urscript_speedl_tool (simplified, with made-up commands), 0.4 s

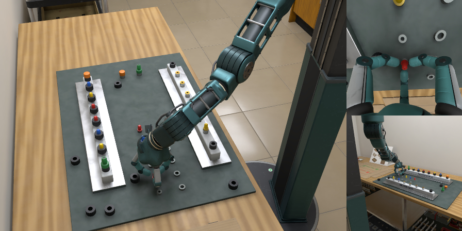R -55 923 772, 0 100 0, 95 0 -32, 25, tips 0 -21 136, 18 10 137, -18 10 136. Base. Camera 1804, 0 66 75, 100 0 0

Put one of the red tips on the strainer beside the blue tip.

speedl(in_tool([0.000, 0.000, 0.000, 0.00, 0.00, 0.00]), a=5)
rq_move(235)
set_thumb([0.000, 0.015, 0.000])
set_index([-0.018, -0.012, -0.002])
set_middle([0.012, -0.006, 0.000])
set_base([0.000, 0.000, 0.000])
